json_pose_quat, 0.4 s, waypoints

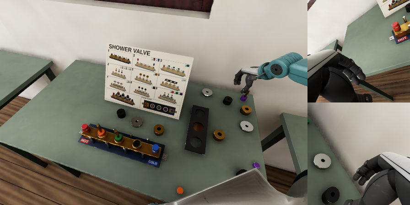R 461 -579 133, 0 1 -100, 96 -28 0, 41, tips 15 19 124, 24 75 125, 6 75 125. L 346 393 180, 0 0 -100, -99 15 0, 29, tips 15 -25 124, 24 -69 125, 7 -69 126. Base. Head -19 50. Camera 110 -25 622, 61 -20 -77, -32 -95 0
{"right": {"position": [0.461, -0.579, 0.133], "rotation": [0.005, -0.799, -0.601, -0.003], "gripper": 0.041, "thumb": [0.015, 0.019, 0.124], "index": [0.024, 0.075, 0.125], "middle": [0.006, 0.075, 0.125]}, "left": {"position": [0.346, 0.393, 0.180], "rotation": [0.001, 0.653, -0.757, -0.002], "gripper": 0.029, "thumb": [0.015, -0.025, 0.124], "index": [0.024, -0.069, 0.125], "middle": [0.007, -0.069, 0.126]}, "base": [0.000, 0.000, 0.000], "head": [-0.324, 0.873]}

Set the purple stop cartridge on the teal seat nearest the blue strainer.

{"right": {"position": [0.467, -0.673, 0.101], "rotation": [0.000, -0.886, -0.463, -0.002], "middle": [0.006, 0.075, 0.126]}, "left": {"position": [0.346, 0.393, 0.179]}}
